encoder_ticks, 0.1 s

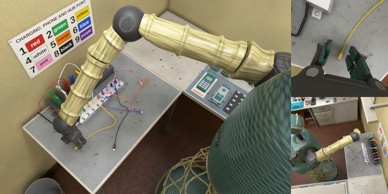R joints 98 1 37 80 -67 -45 -11, 763 51 38, -1 -7 -100, -97 25 0, 52. Torso joints 807. Camera 382 350 1117, 11 -52 -84, -94 -32 7
3165,2065,2472,2960,1285,1535,1921,52,807

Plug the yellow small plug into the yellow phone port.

3176,2067,2474,2968,1291,1531,1919,52,807
